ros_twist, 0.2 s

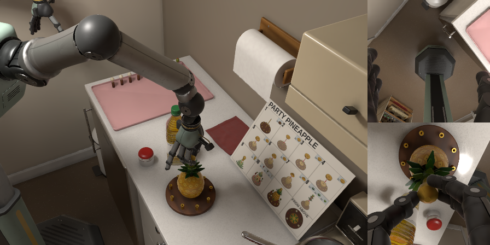R 148 -700 214, 1 1 -100, -91 41 -1, 20, tips 0 -20 144, 23 7 145, 0 18 146, -23 83 143. L 569 124 309, 0 0 -100, 0 -100 0, 126, tips 0 76 145, 23 -74 147, 0 -74 147, -23 -74 147. Base. Camera -616 -944 1113, 69 24 -68, 33 -94 0

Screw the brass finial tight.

right_twist: {linear: {x: 0.014, y: -0.006, z: 0.004}, angular: {x: 0.04, y: 0.00, z: -2.00}}
right_gripper: {position: 0.005}
right_thumb: {thumb_x: 0.000, thumb_y: 0.005, thumb_z: 0.000}
right_index: {index_x: 0.000, index_y: 0.000, index_z: 0.000}
right_middle: {middle_x: 0.000, middle_y: -0.006, middle_z: 0.000}
right_ring: {ring_x: 0.000, ring_y: -0.009, ring_z: 0.000}
left_twist: {linear: {x: 0.002, y: 0.000, z: -0.001}, angular: {x: 0.00, y: 0.00, z: 0.00}}
left_gripper: {position: 0.126}
left_thumb: {thumb_x: 0.000, thumb_y: 0.000, thumb_z: 0.000}
left_index: {index_x: 0.000, index_y: 0.000, index_z: 0.000}
left_middle: {middle_x: 0.000, middle_y: 0.000, middle_z: 0.000}
left_ring: {ring_x: 0.000, ring_y: 0.000, ring_z: 0.000}
cmd_vel: {linear: {x: 0.000, y: 0.000}, angular: {z: 0.00}}
